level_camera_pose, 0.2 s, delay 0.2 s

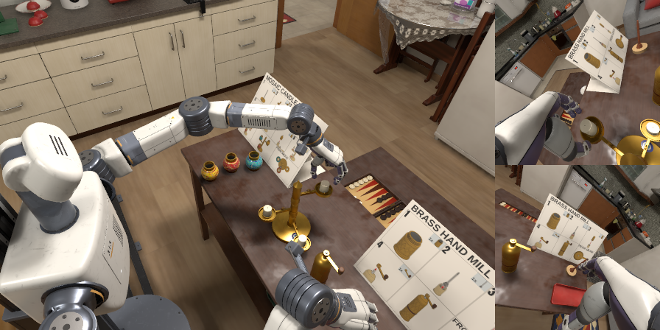R 189 733 258, 0 100 0, 98 0 21, 96, tips 15 -12 123, 21 106 124, 4 106 125, -13 107 122, -28 104 102. L 247 800 712, -1 100 -5, -97 0 26, 52, tips 15 -14 124, 23 -80 126, 7 -80 125, -10 -40 66, -21 -39 59. Base. Camera 1044, 0 72 69, 100 0 0
R547683315500600500598500521096t500500500i500500500m500500500r500500500l500500500 L562700428499600495403500526052t500500500i500500500m500500500r500500500l500500500 B500500500

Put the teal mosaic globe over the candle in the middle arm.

L550688443499600497403500526056t500503500i500498500m500498500l500500499
